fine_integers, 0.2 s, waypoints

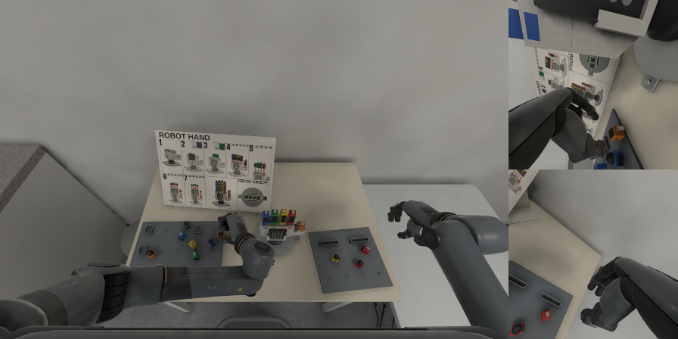R 393 -423 176, -1 1 -100, 100 0 -1, 33, tips 17 22 124, 26 71 125, 6 71 125, -13 40 67. L 427 108 63, 14 70 -70, -99 3 -17, 22, tips 17 -20 124, 26 -73 125, 6 -44 75, -13 -40 67. Base. Head 0 53. Camera 125 0 800, 61 0 -79, 0 -100 0
39308,-42271,17612,-22084,-22123,71,3321,1655,2158,12363,2576,7147,12469,560,7112,12470,-1312,4042,6670,42742,10827,6308,-17457,16732,5445,2213,1675,-1963,12359,2587,-7268,12484,560,-4384,7522,-1310,-4026,6703,0,0,0,7,9179

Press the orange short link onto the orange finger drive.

39253,-42211,17569,-22085,-22123,71,3371,1663,2071,12364,2532,7183,12461,560,7118,12467,-1322,4052,6628,42242,10827,4308,-17444,16802,5407,2149,1679,-2131,12346,2554,-7293,12486,560,-4385,7534,-1312,-4026,6714,3,0,-6,55,9118
